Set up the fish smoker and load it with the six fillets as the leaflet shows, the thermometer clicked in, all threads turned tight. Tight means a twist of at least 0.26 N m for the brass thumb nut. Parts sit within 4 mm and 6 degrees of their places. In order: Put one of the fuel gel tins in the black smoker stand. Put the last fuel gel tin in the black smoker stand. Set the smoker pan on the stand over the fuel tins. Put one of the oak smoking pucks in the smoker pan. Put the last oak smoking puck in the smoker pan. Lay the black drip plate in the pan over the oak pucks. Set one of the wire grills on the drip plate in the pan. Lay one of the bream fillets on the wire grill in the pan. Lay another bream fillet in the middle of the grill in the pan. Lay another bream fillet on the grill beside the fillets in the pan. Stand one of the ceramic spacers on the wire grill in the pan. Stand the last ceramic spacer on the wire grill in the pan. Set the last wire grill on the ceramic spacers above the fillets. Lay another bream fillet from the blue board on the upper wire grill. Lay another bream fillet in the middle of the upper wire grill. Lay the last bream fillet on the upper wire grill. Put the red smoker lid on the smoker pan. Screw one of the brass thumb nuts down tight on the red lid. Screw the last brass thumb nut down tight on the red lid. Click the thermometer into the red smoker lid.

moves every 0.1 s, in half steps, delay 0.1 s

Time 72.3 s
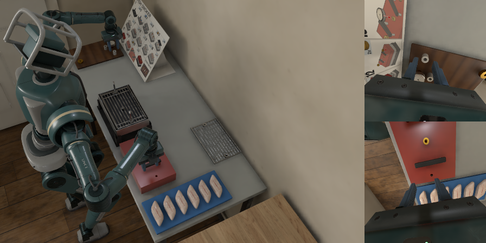C551 R479847463500600501589499546047e438791400 L415869679501600500411500454036e347799650

R523526397e445498484
R524534399498498501500
R522546404
R517558421
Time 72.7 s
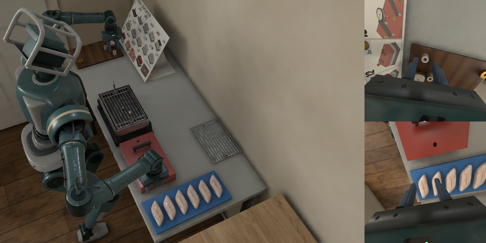C551 R485854440500600501588500547047e425790396 L415869679501600500411500454036e347799650

R514566441
R507560467
R503546490
R500524500
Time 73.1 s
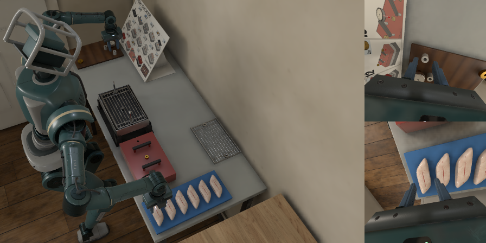C551 R488867427500600501588500547047e424788396 L415869679500600500411500454036e347799650

hold
R500500500
hold
R500502500
R496512501500502500500
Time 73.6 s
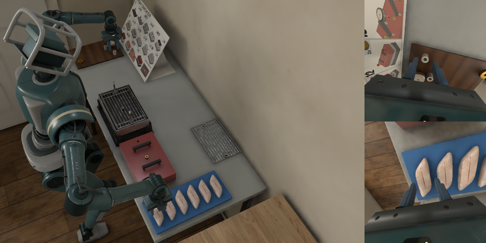C551 R488870427500600500588500547047e425788396 L415869679500600500411500454036e347799650

R494524500e502510499
R494528500500502500500e504510500
R498526501
R500516500
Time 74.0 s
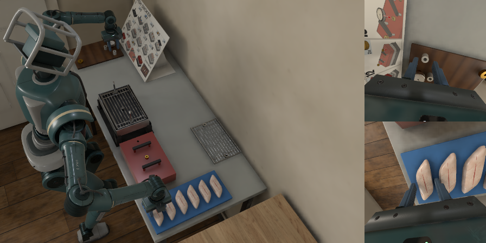C551 R487874427500600500589500546047e426790396 L415869679500600500411500454036e347798650

hold
hold
R500500500500500500497
hold
R500500500500500500496
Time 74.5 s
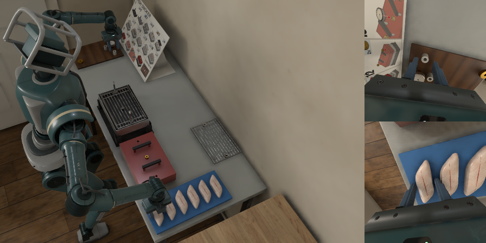C551 R487876427500600500589500546047e427790396 L415869679500600500411500454036e347798650

hold
R500500500500500500497
hold
R500500500500500500497
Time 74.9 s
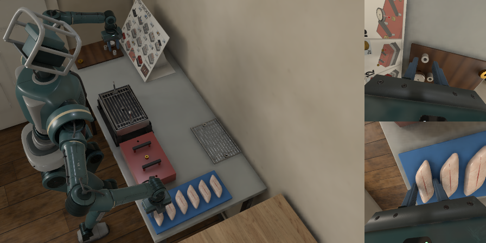C551 R487876427500600500589500546040e427790396 L415869679500600500411500454036e347798650

hold
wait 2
R499474503
R498448507500502500500
R494426524500508500500
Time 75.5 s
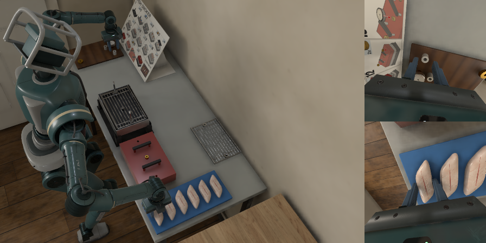C551 R487874427500600500589500546038e426789396 L415869679500600500411500454036e347798650

R488416543500514500500
R483424564500520500500
R479438581500524500500
R479450591500526500500e533514507
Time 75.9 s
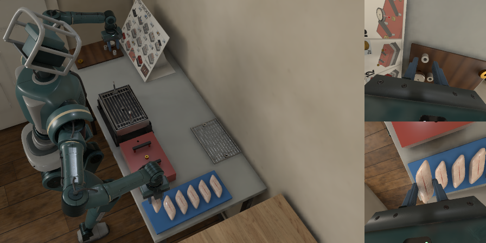C551 R484858436500600500593500537038e423789395 L415869679500600500411500454036e347798650

R476460596500530500500
R475468599500532500500
R473472600501532502500 L500500500
R471476600503530501500
